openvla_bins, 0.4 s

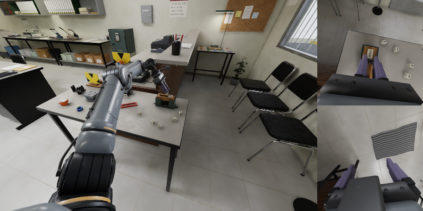R 284 531 436, -1 79 62, -39 56 -73, 94. L 58 -108 816, 55 76 35, -30 57 -76, 19. Base. Head 77 37. Camera 1393, 0 -80 -61

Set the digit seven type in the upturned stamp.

128 128 128 128 128 128 255 128 129 129 128 128 128 0 128 128 128 128 128
